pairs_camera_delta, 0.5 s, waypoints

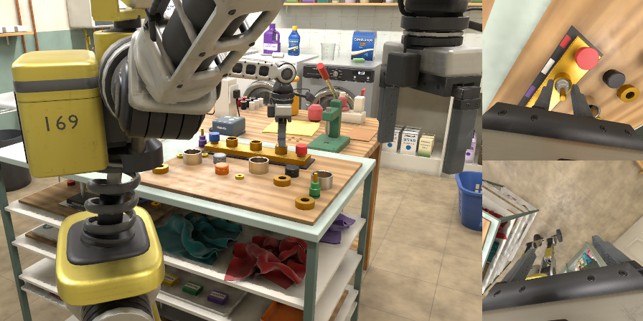R 213 -17 537, 0 94 34, 33 32 -89, 110. L 124 -60 1349, 0 94 34, -3 34 -94, 34. Base. Camera 482, 0 -94 -34

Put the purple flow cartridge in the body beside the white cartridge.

R: position x=+0 y=+0 z=+0 | L: position x=-3 y=-21 z=-6 rotation rx=+0.2 ry=+0.2 rz=+0.1 grip=+5 | base forward=+0 left=+0 turn_left=+0.0
